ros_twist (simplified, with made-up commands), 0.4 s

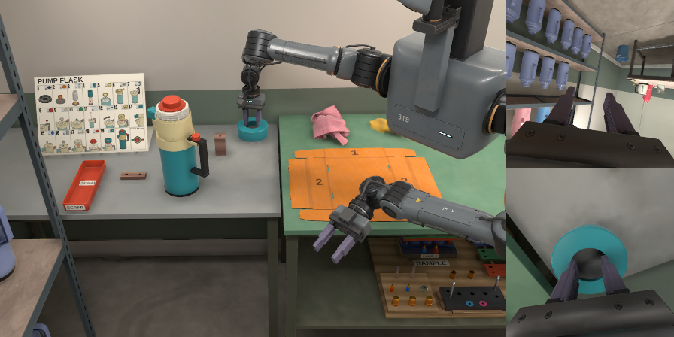R 65 -744 799, 0 0 -100, 50 -86 0, 39. L 537 20 924, 92 0 -39, 0 100 0, 49. Base. Camera 1351 629 1876, -56 -60 -57, -72 69 -3

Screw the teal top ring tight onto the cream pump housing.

right_twist: {linear: {x: 0.100, y: 0.011, z: 0.136}, angular: {x: -0.01, y: 0.00, z: 0.39}}
right_gripper: {position: 0.042}
left_twist: {linear: {x: 0.000, y: 0.000, z: 0.000}, angular: {x: 0.00, y: 0.00, z: 0.00}}
left_gripper: {position: 0.049}
cmd_vel: {linear: {x: 0.000, y: 0.000}, angular: {z: 0.000}}
